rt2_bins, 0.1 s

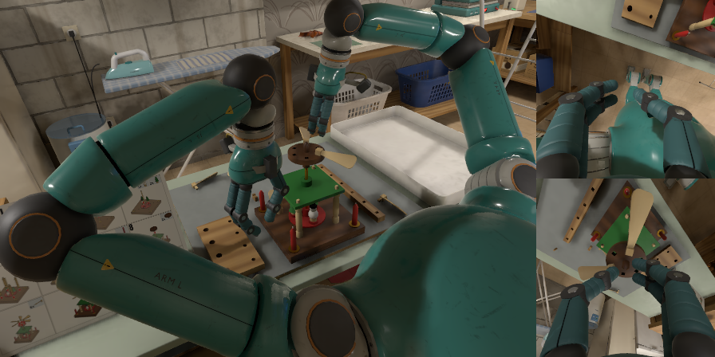R 445 -99 314, 19 8 -98, -59 81 -5, 18, tips 0 -18 146, 12 17 147, -12 17 147. L 293 169 282, 0 4 -100, 8 -100 -4, 21, tips 0 19 145, 12 -18 146, -12 -19 147. Base. Camera -113 401 671, 71 -44 -55, -57 -82 -8

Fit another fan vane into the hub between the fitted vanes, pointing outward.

0 128 128 128 128 128 128 219 128 128 128 128 128 128 128 128 128 128 128 128 128 128 128 213 128 128 128 128 128 128 128 128 128 127 130 123
